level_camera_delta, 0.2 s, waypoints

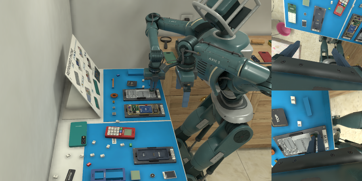R 125 996 1459, -1 100 9, 100 0 9, 7. L 197 712 1001, 0 100 0, -8 0 100, 110. Base. Camera 1032, 2 57 82, 100 -3 0

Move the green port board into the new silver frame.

R500507501500500500499 L500500500 B500500500
